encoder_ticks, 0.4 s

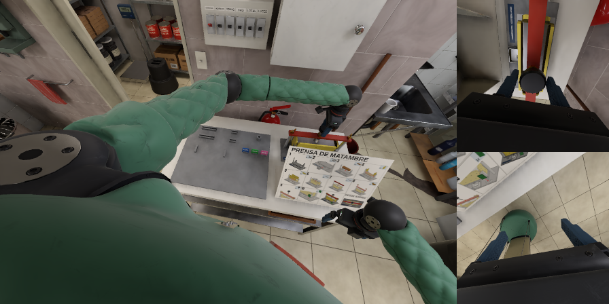R joints -5 55 -26 138 44 -98 52, 411 -305 162, 0 0 -100, 0 -100 0, 110. L joints 69 10 -85 74 70 -85 165, 836 -137 202, 0 0 -100, 98 20 0, 57. Torso joints 930. Base. Head 29 57. Camera 124 28 855, 47 26 -84, 48 -88 -1
1989,2675,1751,3620,2549,939,2637,110,2835,2159,1078,2884,2841,1084,3927,57,930,0,0,2048,2373,2700

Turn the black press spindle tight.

1989,2675,1751,3621,2549,938,2637,110,2836,2159,1078,2886,2841,1082,3928,43,930,0,0,2048,2373,2700
